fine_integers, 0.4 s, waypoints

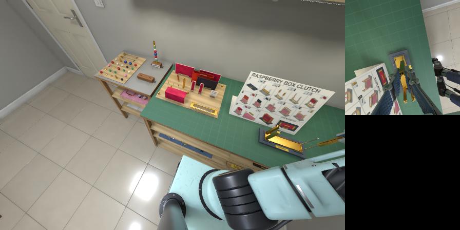R 452 -459 239, -1 -1 -100, -100 0 1, 13. Base. Camera -18 163 720, 48 21 -85, 40 -91 0
45161,-45923,23884,22084,-22181,49,1300,0,0,0

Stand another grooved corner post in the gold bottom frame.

45176,-45971,19239,22084,-22184,49,0,-1,8,0
